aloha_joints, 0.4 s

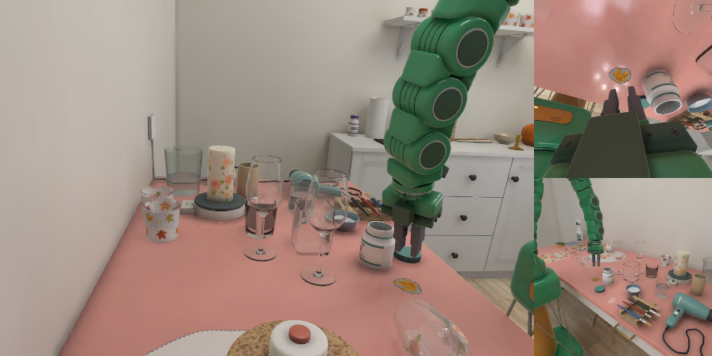R joints 6 7 -1 35 -15 11 -33, 404 -97 98, -21 -17 -96, 66 -75 0, 20. Camera 786 524 413, -15 -95 -28, -99 13 7
[0.113, 0.118, -0.025, 0.603, -0.269, 0.194, -0.576, 0.21]

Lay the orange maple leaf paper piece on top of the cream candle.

[0.138, 0.143, -0.047, 0.623, -0.271, 0.141, -0.564, 0.21]
